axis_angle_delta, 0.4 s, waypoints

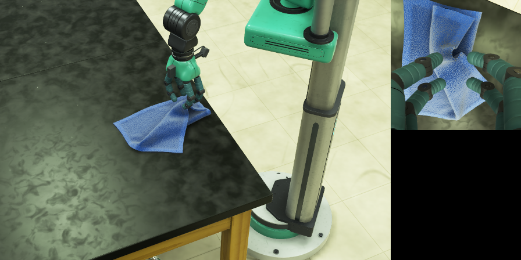R 245 457 995, -1 1 -100, -91 42 2, 28, tips 18 -23 147, 18 21 147, -18 21 146, -18 -22 146. Camera -224 1581 2038, 26 -67 -69, -93 -36 0

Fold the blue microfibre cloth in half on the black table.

position: -1.1 11.6 -1.7; rotation: 0.00 -0.02 1.00 27.7; gripper: 3.5; thumb: 0.0 -0.3 0.0; index: 0.0 0.5 0.0; middle: 0.0 0.4 0.0; ring: 0.0 -0.4 0.0
